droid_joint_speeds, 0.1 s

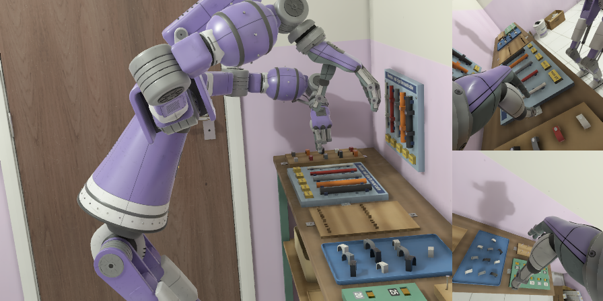R joints 41 112 9 110 97 -76 39, 422 -414 359, 0 0 -100, 96 -29 0, 96, tips 15 -12 123, 21 106 124, 4 106 125, -13 107 122. L joints 99 62 -82 57 124 -86 -99, 493 405 57, -1 0 -100, 0 100 0, 14, tips 15 -26 125, 16 -67 126, 6 -43 74, -10 -40 66. Torso joints 442. Base. Camera 154 -1756 626, 1 97 -25, 100 -3 -8

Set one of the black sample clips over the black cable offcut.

[0.00, 0.00, 0.00, -0.01, 0.00, 0.00, 0.00, 0.00, 0.000, 0.000, 0.000, 0.000, 0.000, 0.000, 0.000, 0.000, 0.000, 0.000, 0.000, 0.000, -0.07, 0.20, 0.08, 0.22, -0.07, 0.76, 1.09, 0.86, 0.000, 0.000, 0.000, 0.000, 0.000, 0.000, 0.000, 0.000, 0.000, 0.000, 0.000, 0.000, -0.001, 0.000, 0.000, 0.00]
